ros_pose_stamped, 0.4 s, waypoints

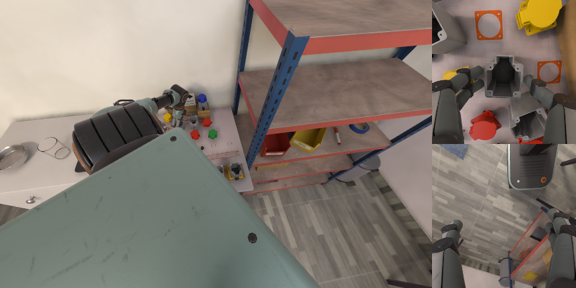R 181 -254 100, 1 0 -100, 0 100 0, 126, tips 0 -75 146, 12 74 147, -12 74 147. L 308 680 57, -13 16 -98, 80 60 0, 61, tips 0 40 146, 12 -39 147, -12 -39 147. Base. Head 51 57. Camera 95 56 795, 34 42 -84, 78 -63 0
right_pose: {position: {x: 0.1811, y: -0.2540, z: 0.0996}, orientation: {x: 0.000, y: 1.000, z: -0.002, w: 0.003}}
right_gripper: {position: 0.1261}
right_thumb: {thumb_x: 0.0000, thumb_y: -0.0749, thumb_z: 0.1456}
right_index: {index_x: 0.0115, index_y: 0.0736, index_z: 0.1467}
right_middle: {middle_x: -0.0115, middle_y: 0.0736, middle_z: 0.1467}
left_pose: {position: {x: 0.3081, y: 0.6795, z: 0.0571}, orientation: {x: -0.447, y: -0.888, z: -0.046, w: 0.094}}
left_gripper: {position: 0.0615}
left_thumb: {thumb_x: 0.0000, thumb_y: 0.0396, thumb_z: 0.1458}
left_index: {index_x: 0.0115, index_y: -0.0392, index_z: 0.1467}
left_middle: {middle_x: -0.0115, middle_y: -0.0388, middle_z: 0.1469}
base: {forward: 0.0000, left: 0.0000, turn_left: 0.000}
head: {pan: 0.894, tilt: 1.000}

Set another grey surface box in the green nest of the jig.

right_pose: {position: {x: 0.1811, y: -0.2541, z: 0.0995}, orientation: {x: 0.000, y: 1.000, z: -0.001, w: 0.003}}
left_pose: {position: {x: 0.3075, y: 0.6790, z: 0.0507}, orientation: {x: -0.448, y: -0.888, z: -0.046, w: 0.094}}
left_gripper: {position: 0.0618}
left_thumb: {thumb_x: 0.0000, thumb_y: 0.0398, thumb_z: 0.1458}
left_index: {index_x: 0.0115, index_y: -0.0393, index_z: 0.1466}
left_middle: {middle_x: -0.0115, middle_y: -0.0395, middle_z: 0.1462}
base: {forward: 0.0001, left: 0.0001, turn_left: 0.000}
head: {pan: 0.892, tilt: 1.000}
